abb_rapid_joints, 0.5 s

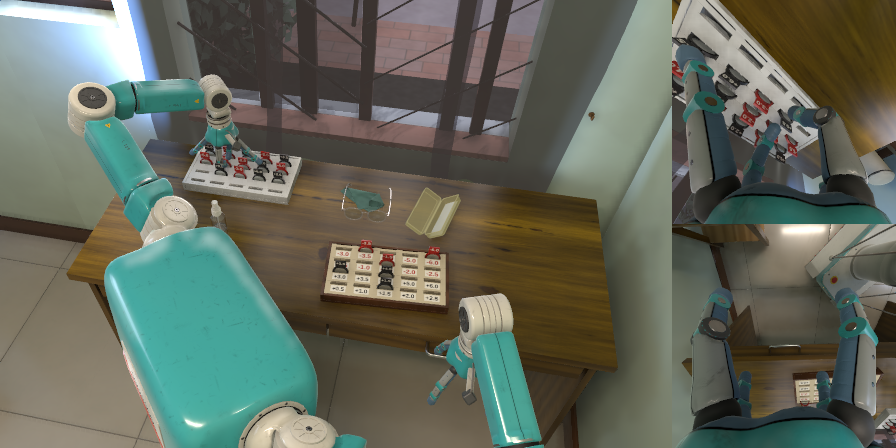R joints 75 71 -42 119 102 -107 -23, 397 -277 182, 0 0 -100, 0 100 0, 126, tips 0 -73 123, 72 0 123, 0 72 123, -72 0 123. L joints 72 122 -80 111 -71 75 -129, 304 575 118, 0 -1 -100, -68 -73 1, 16, tips 0 15 123, 92 0 112, 0 -15 123, -94 0 111. Torso joints 304. Base. Camera -80 -592 1197, 35 56 -75, 85 -53 0
T_ROB_R: MoveAbsJ [74.5,70.9,-41.7,119.3,102.5,-107.5,-23.2], vmax, fine, tool0;
T_ROB_R: g_MoveTo 126.1;
T_ROB_R: Set_thumb [0.0,-72.6,123.2];
T_ROB_R: Set_index [72.4,0.0,123.3];
T_ROB_R: Set_middle [0.0,72.4,123.3];
T_ROB_R: Set_ring [-72.4,0.0,123.3];
T_ROB_L: MoveAbsJ [72.2,122.2,-79.6,111.2,-70.9,75.1,-129.0], vmax, fine, tool0;
T_ROB_L: g_MoveTo 16.4;
T_ROB_L: Set_thumb [0.0,15.0,123.3];
T_ROB_L: Set_index [92.1,0.0,112.1];
T_ROB_L: Set_middle [0.0,-14.8,123.4];
T_ROB_L: Set_ring [-93.9,0.0,110.6];
Set_torso [304.4];
Set_base [0.0,0.0,0.0];

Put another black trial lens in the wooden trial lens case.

T_ROB_R: Set_index [72.3,0.0,123.3];
T_ROB_L: MoveAbsJ [69.8,123.8,-83.0,105.1,-69.2,72.4,-138.8], vmax, fine, tool0;
T_ROB_L: g_MoveTo 16.5;
T_ROB_L: Set_index [96.1,0.0,108.2];
T_ROB_L: Set_middle [0.0,-14.9,123.4];
T_ROB_L: Set_ring [-96.7,0.0,108.0];
Set_base [-0.3,0.0,0.0];
